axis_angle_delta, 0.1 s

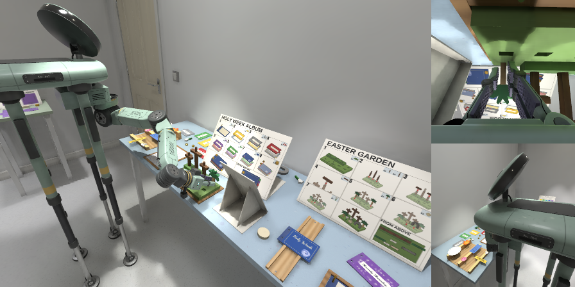R 406 -657 848, 84 -2 -55, 1 100 -1, 17. Base. Camera -102 -1205 1439, 62 63 -46, 72 -69 2

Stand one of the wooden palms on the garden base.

position: -0.1 0.0 0.0; rotation: -0.01 0.99 0.11 0.1; gripper: 2.6
base: 0.0 0.0 0.0
